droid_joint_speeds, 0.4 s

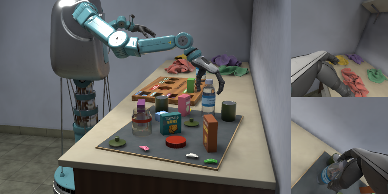R joints 53 49 -17 51 36 -63 15, 582 -614 128, 0 0 -100, 84 -54 0, 69, tips 15 5 125, 24 89 126, 6 90 126. L joints -25 46 38 138 33 -58 97, 429 430 247, 71 -41 -57, -50 -86 0, 96, tips 15 12 123, 21 -106 124, 4 -106 125. Torso joints 323. Base. Camera 245 -1906 484, 6 96 -28, 100 -7 -2

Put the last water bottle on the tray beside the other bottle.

[-0.02, -0.02, 0.00, -0.04, 0.00, 0.06, -0.01, 0.28, 0.000, 0.003, 0.000, 0.000, 0.000, 0.000, 0.000, -0.004, 0.000, 0.00, 0.00, 0.00, 0.00, 0.00, 0.00, 0.00, 0.00, 0.000, 0.000, 0.000, 0.000, 0.000, 0.000, 0.000, 0.000, 0.000, 0.000, 0.000, 0.000, 0.000]
